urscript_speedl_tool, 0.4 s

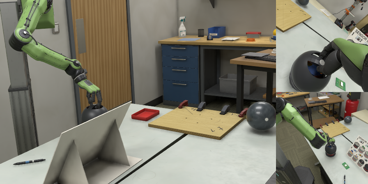R -248 533 1804, 2 100 -1, 83 -2 -55, 18, tips 15 30 124, 23 62 126, 7 63 125, -10 42 56. Base. Camera 1446, -1 25 97, 100 5 0

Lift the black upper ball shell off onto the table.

speedl(in_tool([0.000, 0.003, -0.059, -0.02, 0.00, 0.00]), a=5)
rq_move(247)
set_thumb([0.000, 0.000, 0.000])
set_index([0.000, 0.000, 0.000])
set_middle([0.000, 0.000, 0.000])
set_ring([0.000, 0.000, 0.000])
set_base([0.000, 0.000, 0.000])
